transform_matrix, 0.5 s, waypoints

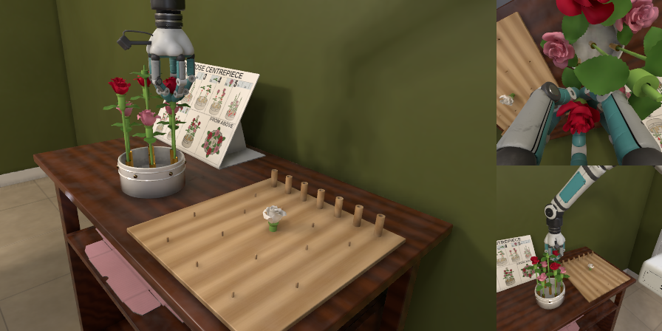R 583 291 243, 1 1 -100, 97 26 1, 8, tips 0 -12 145, 12 -3 145, 7 10 145, -8 10 145, -11 -4 145. Base. Camera 135 -471 418, 63 69 -37, 75 -66 3
matrix: -0.260 0.965 0.005 0.583 0.965 0.260 0.007 0.291 0.005 0.007 -1.000 0.243; gripper: 0.008; thumb: 0.000 -0.012 0.145; index: 0.012 -0.003 0.145; middle: 0.007 0.010 0.145; ring: -0.008 0.010 0.145; little: -0.011 -0.004 0.145
base: 0.000 0.000 0.000

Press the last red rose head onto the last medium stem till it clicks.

matrix: -0.261 0.965 0.001 0.581 0.965 0.261 0.002 0.290 0.002 0.001 -1.000 0.231; gripper: 0.030; thumb: 0.000 0.016 0.123; index: -0.026 0.009 0.108; middle: -0.016 -0.021 0.110; ring: 0.016 -0.022 0.108; little: 0.026 0.008 0.110
